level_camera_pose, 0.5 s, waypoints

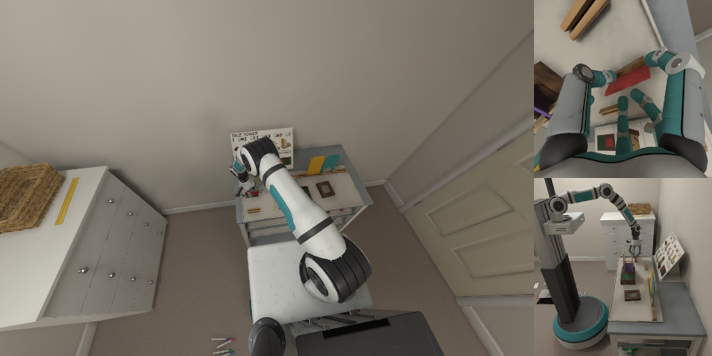R -97 979 588, 21 98 4, -16 0 99, 31, tips 0 -30 146, 57 -18 147, 12 17 147, -12 16 147, -57 -18 147. Base. Camera 1050, 0 82 58, 100 0 0
R476745397521598504484500599031t500500500i500500500m500500500r500500500l500500500 B500500500

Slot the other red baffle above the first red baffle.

R477750397521598504484499599031t500499500r500501500
